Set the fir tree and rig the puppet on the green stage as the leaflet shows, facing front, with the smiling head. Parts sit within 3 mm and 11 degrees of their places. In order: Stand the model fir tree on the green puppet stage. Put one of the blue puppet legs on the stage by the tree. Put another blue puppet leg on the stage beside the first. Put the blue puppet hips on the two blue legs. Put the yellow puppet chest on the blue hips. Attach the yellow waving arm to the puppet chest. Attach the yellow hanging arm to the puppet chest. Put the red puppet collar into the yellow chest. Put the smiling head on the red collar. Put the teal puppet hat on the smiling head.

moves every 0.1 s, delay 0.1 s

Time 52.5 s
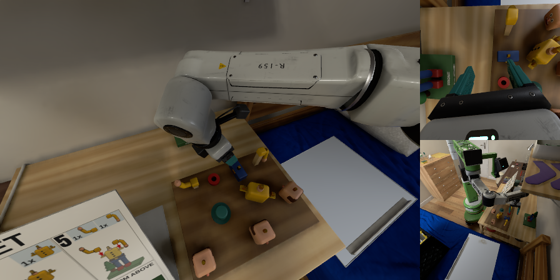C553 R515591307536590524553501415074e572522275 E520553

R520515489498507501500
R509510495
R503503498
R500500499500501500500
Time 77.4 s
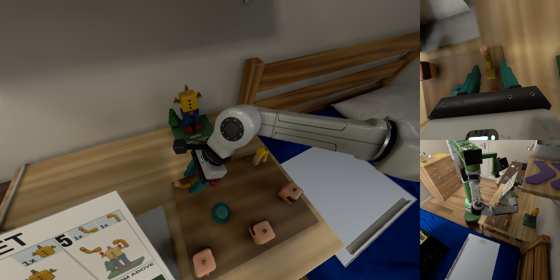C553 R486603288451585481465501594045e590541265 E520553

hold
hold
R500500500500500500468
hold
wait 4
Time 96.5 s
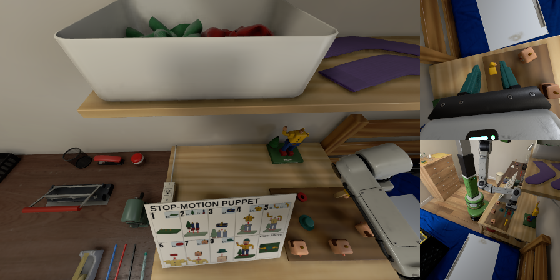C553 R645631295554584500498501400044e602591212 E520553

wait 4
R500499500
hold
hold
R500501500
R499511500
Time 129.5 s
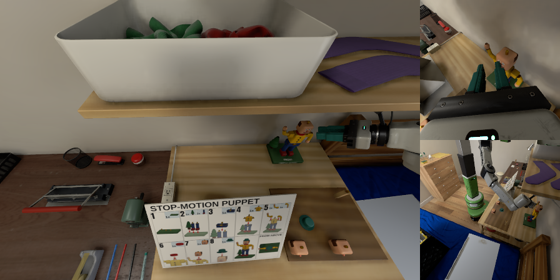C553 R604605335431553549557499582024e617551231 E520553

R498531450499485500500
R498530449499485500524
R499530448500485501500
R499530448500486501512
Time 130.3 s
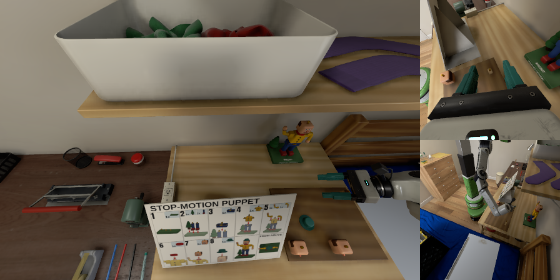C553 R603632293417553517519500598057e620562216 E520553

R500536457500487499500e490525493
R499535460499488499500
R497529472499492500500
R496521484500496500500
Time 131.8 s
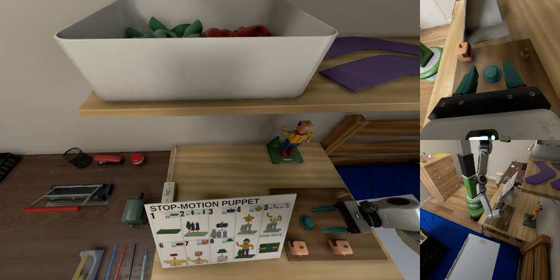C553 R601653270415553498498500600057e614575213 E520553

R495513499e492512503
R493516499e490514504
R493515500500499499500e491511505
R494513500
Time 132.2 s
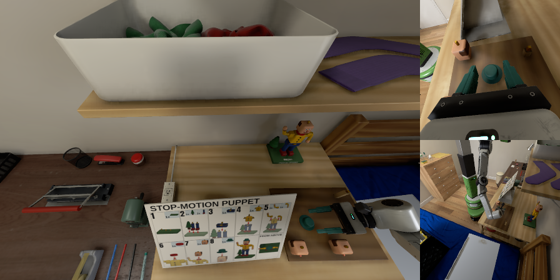C553 R600656270415553498498500600057e611579214 E520553

R495510499
R497506499
hold
hold
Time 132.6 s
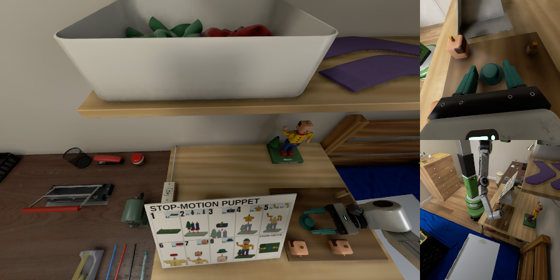C553 R598661270415553497497500600057e609582216 E520553

R500499500500500500467
hold
hold
hold
hold
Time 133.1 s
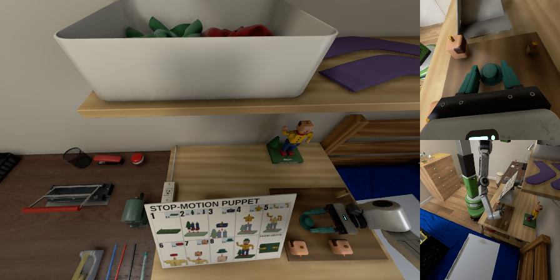C553 R598661270415553497497500600044e609582216 E520553

hold
hold
hold
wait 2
R500490500500501500500
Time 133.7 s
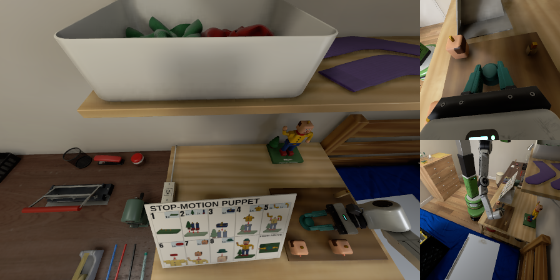C553 R598661270415553497497500600034e609581216 E520553

R500479503500502500500
R501470511500507500500
R500467520500512501500
R500467527500516501500
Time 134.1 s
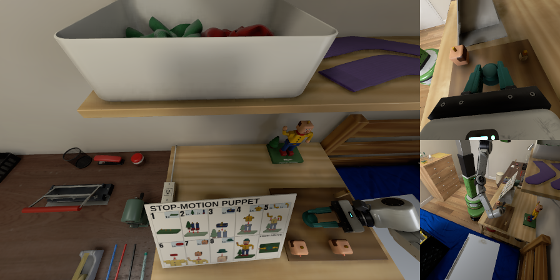C553 R598652273416554503503500600034e614577210 E520553

R501468530500518500500
R501470532500518500500
R502470532500519500500
R502470533501519500500
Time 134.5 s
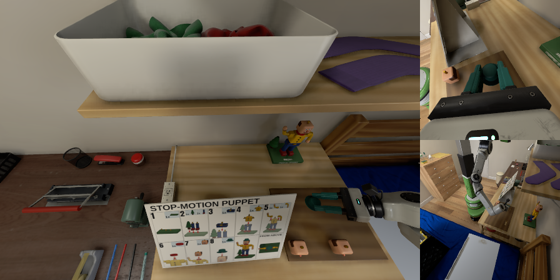C553 R598639286419554523528501596034e618572203 E520553

R502470533501519500500
R502470534500519501500e506489492
R502470534500519501500
R503470534501519500500
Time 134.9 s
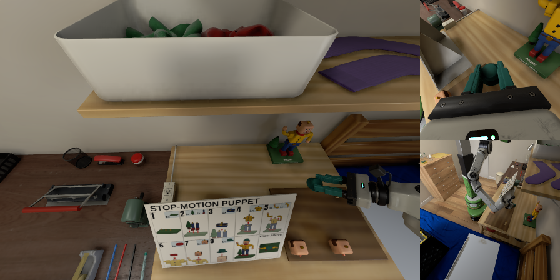C553 R599627300428554545553501585034e621568198 E520553

R503471535501519500500
R503471535500519500500
R503470534500519500500
R503470534500519500500
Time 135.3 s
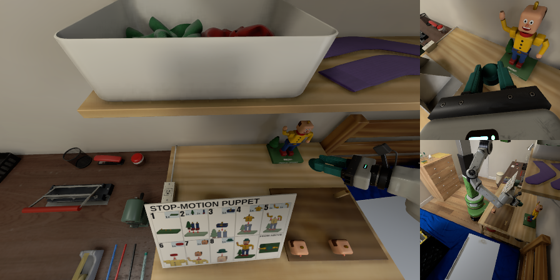C553 R601614315443554563574501567034e623563198 E520553

R503471534501518499500
R503471533501518499500
R503471534500518500500
R504473538500517500500
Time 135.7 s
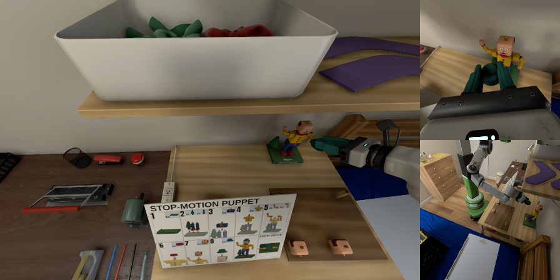C553 R602602329462553576589500545034e626553203 E520553

R503477544500515500500
R501486546500509500500
R499495545500504500500
R499507532
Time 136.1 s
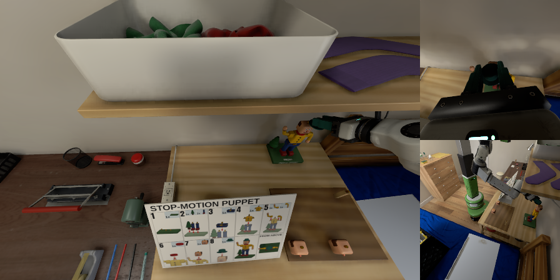C553 R603594347475554581596501529034e625540218 E520553

R499513517
R501510505
hold
hold
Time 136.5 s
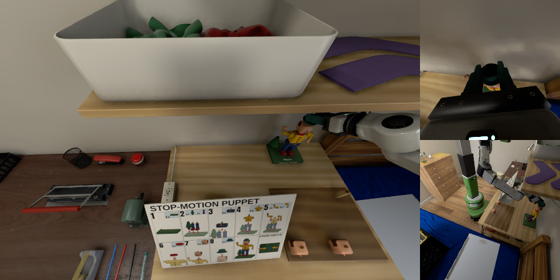C553 R603598354476553581596501528034e621545226 E520553

hold
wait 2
R499502500500500499500
R499504499500499498500
R499504499
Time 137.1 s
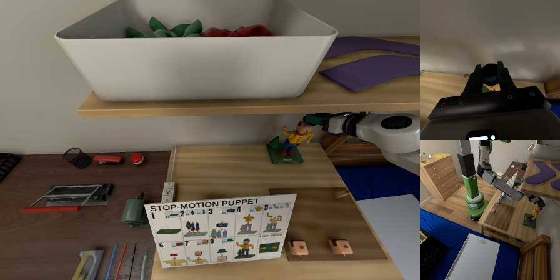C553 R603598354476554581596500528034e621545226 E520553

R500504500
R500504500
R499505500
R500505499
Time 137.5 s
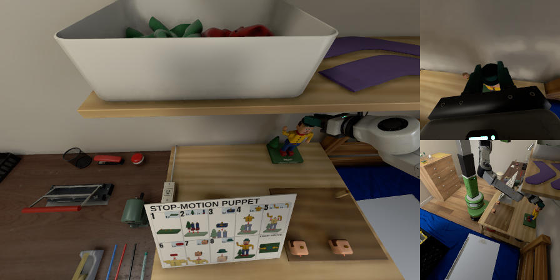C553 R603600354476554581596499529034e620546226 E520553

R500504500
R500502500
hold
hold
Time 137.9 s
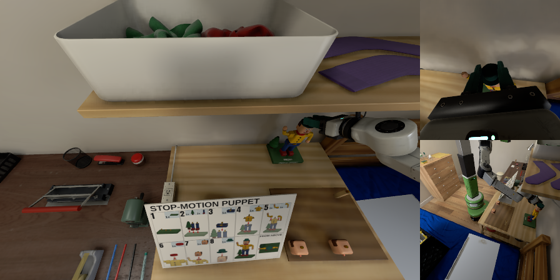C553 R603602354476554581596499529034e620548227 E520553

hold
R500500500500500500517
hold
hold
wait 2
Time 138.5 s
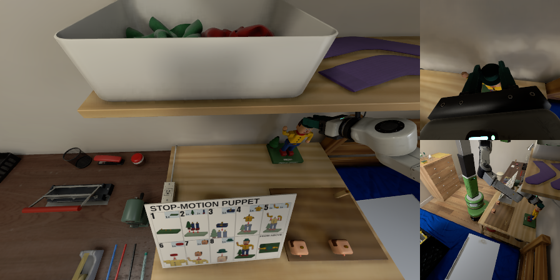C553 R603602354476554581596499529043e620548227 E520553

hold
hold
hold
R502489495
R504480488500500500506
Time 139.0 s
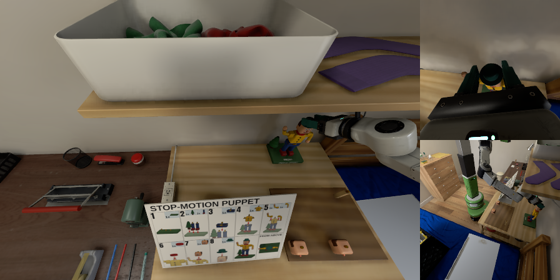C553 R602602354476554581596499529051e620548227 E520553

R508477476
R509482466500500500515
R513489458e515483460
R513496455500500500512e512492456
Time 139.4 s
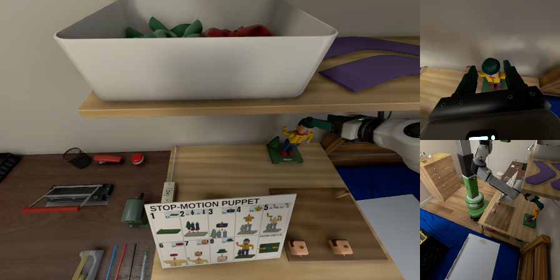C553 R605594345477554581596499529058e625540217 E520553

R511500462e508499463
R508500474
R503501487
R501499496
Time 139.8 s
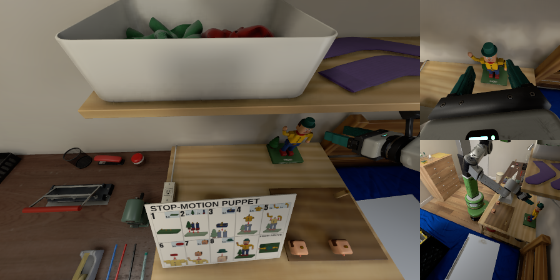C553 R610593329477554581596499528070e629538202 E520553

hold
hold
hold
hold
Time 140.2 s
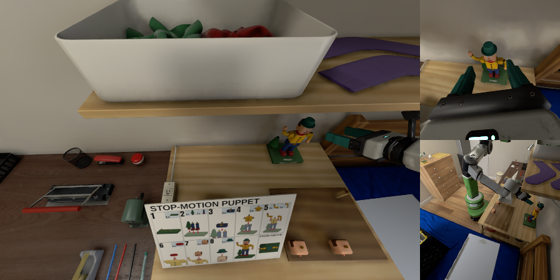C553 R610593328477554581596499529070e629538201 E520553

hold
hold
hold
hold
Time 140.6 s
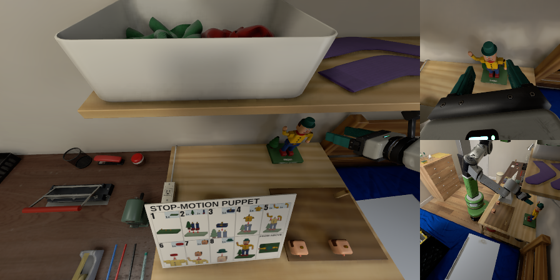C553 R610593328477554581596499529070e629538201 E520553

hold
hold
hold
hold
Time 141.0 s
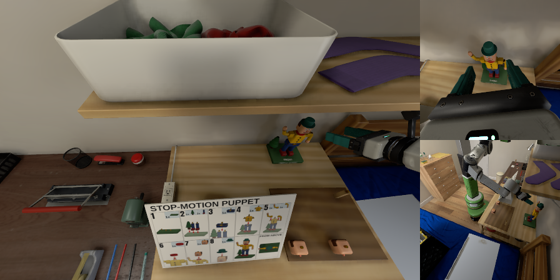C553 R610593328477554581596499529070e629538201 E520553

done
